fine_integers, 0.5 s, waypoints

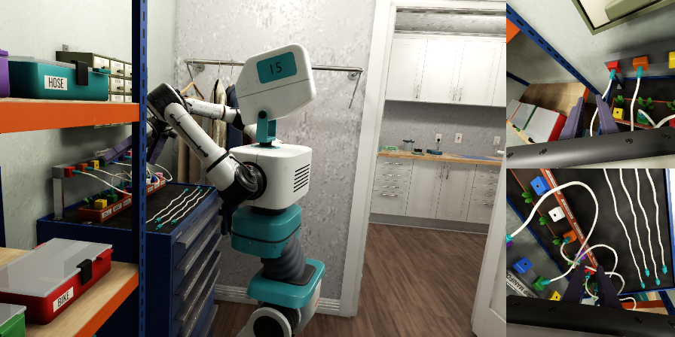R 562 1 180, 23 32 -92, -95 28 -14, 25. L 538 237 218, 38 74 -56, 62 -65 -43, 25. Base. Camera -364 1088 427, 39 -90 -18, -91 -41 6
56171,102,18009,-16714,21821,1688,2470,53814,23661,21823,-22117,-6192,-8287,2471,0,0,0

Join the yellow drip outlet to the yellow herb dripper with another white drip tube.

54576,-12683,16709,-22262,22148,-3905,2470,43499,22383,18964,-19230,-12971,-7503,2471,-5,-8,-1
